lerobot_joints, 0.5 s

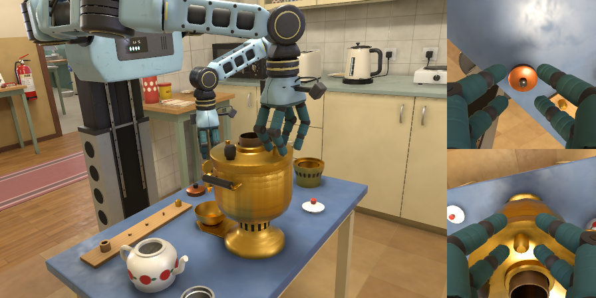R joints 92 9 -103 55 -81 80 -34, 582 -59 258, 0 0 -100, -18 -98 0, 26, tips 19 -21 131, 19 21 131, -19 21 131, -19 -21 131. L joints 83 33 -125 136 -124 69 72, 232 97 131, 0 0 -100, 77 -64 0, 28, tips 19 22 131, 19 -22 131, -19 -22 131, -19 22 131. Torso joints 732. Base. Camera 910 -620 476, -62 72 -33, 77 64 -6
{"right_j1.pos": 92.3, "right_j2.pos": 9.3, "right_j3.pos": -103.3, "right_j4.pos": 55.1, "right_j5.pos": -80.7, "right_j6.pos": 80.3, "right_j7.pos": -34.5, "right_grip.pos": 23, "right_thumb_x.pos": 18.5, "right_thumb_y.pos": -21.0, "right_thumb_z.pos": 131.3, "right_index_x.pos": 18.6, "right_index_y.pos": 20.9, "right_index_z.pos": 131.0, "right_middle_x.pos": -18.6, "right_middle_y.pos": 20.6, "right_middle_z.pos": 130.8, "right_ring_x.pos": -18.6, "right_ring_y.pos": -20.8, "right_ring_z.pos": 131.1, "left_j1.pos": 83.2, "left_j2.pos": 32.7, "left_j3.pos": -124.8, "left_j4.pos": 136.3, "left_j5.pos": -123.8, "left_j6.pos": 69.2, "left_j7.pos": 72.2, "left_grip.pos": 25, "left_thumb_x.pos": 19.0, "left_thumb_y.pos": 22.0, "left_thumb_z.pos": 131.3, "left_index_x.pos": 18.6, "left_index_y.pos": -21.8, "left_index_z.pos": 131.2, "left_middle_x.pos": -18.6, "left_middle_y.pos": -21.8, "left_middle_z.pos": 131.1, "left_ring_x.pos": -18.6, "left_ring_y.pos": 21.9, "left_ring_z.pos": 131.2, "t1.pos": 732.0, "forward.pos": 0.0, "left.pos": 0.0, "turn_left.pos": 0.0}

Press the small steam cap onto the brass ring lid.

{"right_j1.pos": 92.8, "right_j2.pos": 12.6, "right_j3.pos": -103.5, "right_j4.pos": 58.1, "right_j5.pos": -81.0, "right_j6.pos": 80.8, "right_j7.pos": -35.0, "right_grip.pos": 23, "right_thumb_x.pos": 18.5, "right_thumb_y.pos": -21.3, "right_thumb_z.pos": 131.3, "right_index_x.pos": 18.6, "right_index_y.pos": 21.1, "right_index_z.pos": 131.0, "right_middle_x.pos": -18.6, "right_middle_y.pos": 20.1, "right_middle_z.pos": 131.0, "right_ring_x.pos": -18.6, "right_ring_y.pos": -20.4, "right_ring_z.pos": 131.2, "left_j1.pos": 83.2, "left_j2.pos": 32.7, "left_j3.pos": -124.8, "left_j4.pos": 136.2, "left_j5.pos": -123.7, "left_j6.pos": 69.1, "left_j7.pos": 72.1, "left_grip.pos": 25, "left_thumb_x.pos": 18.9, "left_thumb_y.pos": 22.1, "left_thumb_z.pos": 131.4, "left_index_x.pos": 18.6, "left_index_y.pos": -22.1, "left_index_z.pos": 131.3, "left_middle_x.pos": -18.6, "left_middle_y.pos": -22.1, "left_middle_z.pos": 131.1, "left_ring_x.pos": -18.6, "left_ring_y.pos": 22.2, "left_ring_z.pos": 131.3, "t1.pos": 732.0, "forward.pos": 0.0, "left.pos": 0.1, "turn_left.pos": 0.0}
